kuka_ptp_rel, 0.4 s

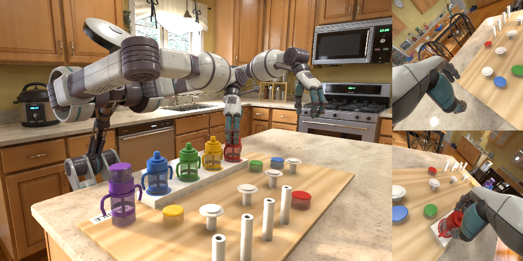R joints 136 -2 -100 89 89 -113 151, 657 179 130, 1 0 -100, 43 -91 1, 48, tips 20 22 153, 34 90 154, 9 92 153. L joints 136 61 -95 80 103 -64 -11, 844 426 224, 0 0 -100, -87 49 0, 71, tips 21 -12 153, 34 -103 155, 9 -104 154. Torso joints 406. Base. Camera 1218 -667 373, -65 73 -21, 74 67 0

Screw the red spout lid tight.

R: PTP_REL {A1 3.06, A2 0.42, A3 -0.51, A4 1.11, A5 1.38, A6 1.31, A7 -2.66}
R: GRIP(50.8)
R: SET_thumb({thumb_x -5.1, thumb_y -38.8, thumb_z 9.9})
R: SET_index({index_x 2.5, index_y 17.6, index_z 3.4})
R: SET_middle({middle_x 0.6, middle_y 19.3, middle_z 5.2})
L: PTP_REL {A1 0.30, A2 0.23, A3 0.08, A4 0.39, A5 -0.09, A6 -0.15, A7 0.21}
L: GRIP(71.7)
SET_torso({t1 -1.2})
